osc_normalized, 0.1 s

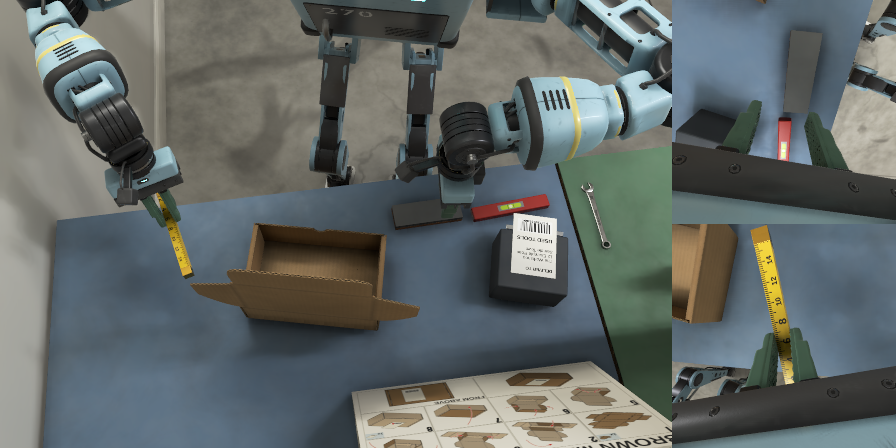R 528 -312 128, 29 22 -93, 50 -87 -5, 15. L 429 163 126, 0 0 -100, -99 -14 0, 49. Base. Camera 909 62 1098, -38 -8 -92, -14 99 -3

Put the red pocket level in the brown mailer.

[0.000, 0.000, 0.000, 0.000, 0.000, 0.000, 0.83, -0.027, 0.063, -0.013, 0.000, 0.000, 0.028, 0.11, 0.000, 0.000, 0.000]
